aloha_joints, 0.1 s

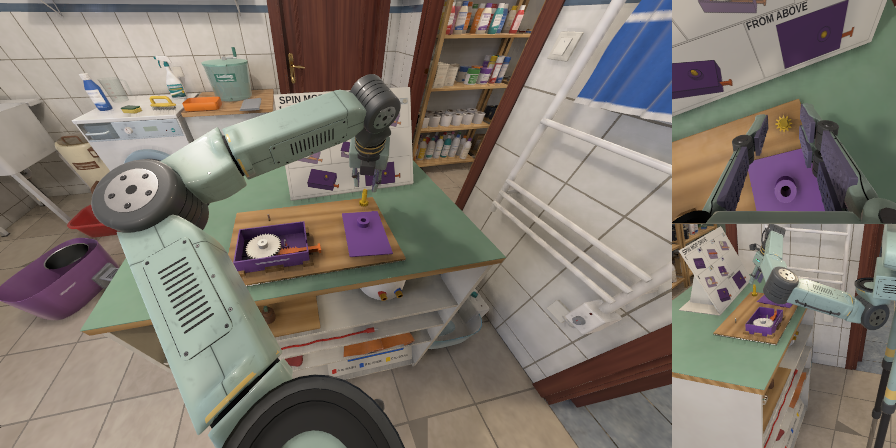R joints -35 110 73 106 88 84 -55, 737 -213 96, 42 -17 -89, -36 -93 1, 36. Torso joints 578. Camera 237 -18 424, 72 -16 -68, -22 -98 0
[-0.606, 1.915, 1.268, 1.853, 1.533, 1.472, -0.960, 0.30, 0.578]

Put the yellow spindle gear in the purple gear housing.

[-0.558, 1.930, 1.293, 1.842, 1.576, 1.535, -1.142, 0.30, 0.580]
